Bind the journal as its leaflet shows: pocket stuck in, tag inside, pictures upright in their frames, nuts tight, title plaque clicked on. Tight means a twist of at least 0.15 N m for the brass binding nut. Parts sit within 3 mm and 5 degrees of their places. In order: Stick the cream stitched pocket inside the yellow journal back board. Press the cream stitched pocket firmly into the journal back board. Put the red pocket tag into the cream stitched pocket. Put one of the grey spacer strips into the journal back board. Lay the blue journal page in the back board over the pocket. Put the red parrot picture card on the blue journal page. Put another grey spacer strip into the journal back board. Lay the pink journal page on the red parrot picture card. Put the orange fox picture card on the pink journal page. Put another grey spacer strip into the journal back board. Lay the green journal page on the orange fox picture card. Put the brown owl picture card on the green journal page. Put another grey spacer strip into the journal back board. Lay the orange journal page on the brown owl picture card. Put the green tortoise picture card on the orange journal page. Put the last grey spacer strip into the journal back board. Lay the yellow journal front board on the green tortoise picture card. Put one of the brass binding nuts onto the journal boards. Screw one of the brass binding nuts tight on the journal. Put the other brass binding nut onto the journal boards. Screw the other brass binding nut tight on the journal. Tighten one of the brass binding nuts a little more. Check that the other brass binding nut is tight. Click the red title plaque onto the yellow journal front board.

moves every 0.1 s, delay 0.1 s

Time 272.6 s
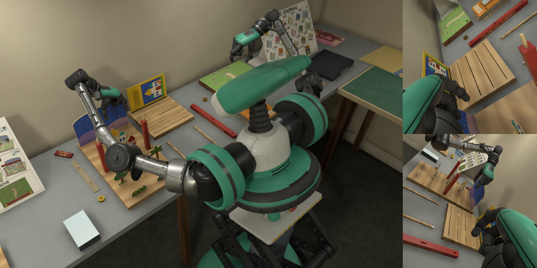C543 R538683559477597489413474457039t515509616i515584617m506543574r490540566l479539560e613702542 L411708503500600500426500432048t515496625i515410626m506457574r490459566l479461560e436695431

B483553500
B482556500
B482559500
B482559500
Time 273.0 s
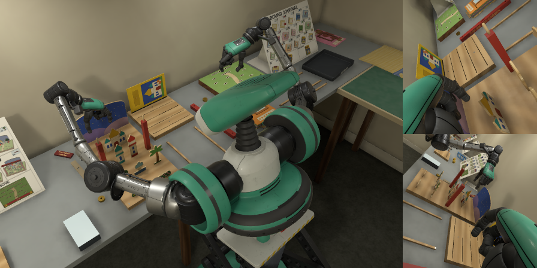C543 R526683539477597489413474457039t515509616i515584617m506543574r490540566l479539560e602702524 L399708483500600499427499432048t515496625i515410626m506457574r490459566l479461560e424695412

B482557500
B483552500
B485546500
B488539500
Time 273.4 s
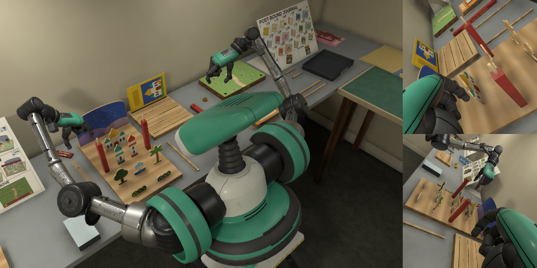C543 R513682519477597489413475457039t515509616i515584617m506543574r490540566l479539560e589702504 L386708463500600500426500432048t515496625i515410626m506457574r490459566l479461560e411695392

B490531500
B493521500
B497511500
hold
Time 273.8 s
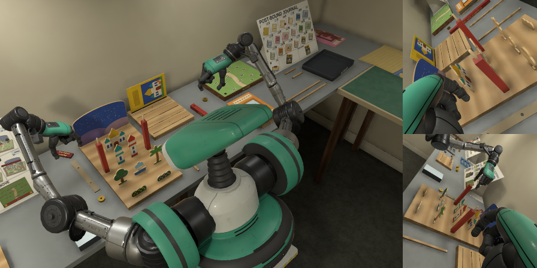C543 R506682508477597489413475457039t515509616i515584617m506543574r490540566l479539560e582702492 L380708452500600500427500432048t515496625i515410626m506457574r490459566l479461560e404695380

hold
hold
hold
L500501498
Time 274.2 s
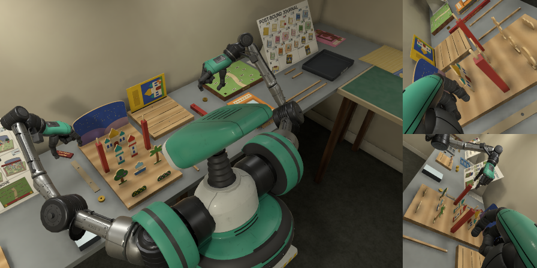C543 R507683509477597489413474457039t515509616i515584617m506543574r490540566l479539560e581702491 L380708453500600499426499432048t515496625i515410626m506457574r490459566l479461560e403695380

L500506499
L500515500
L499525499
L499536498
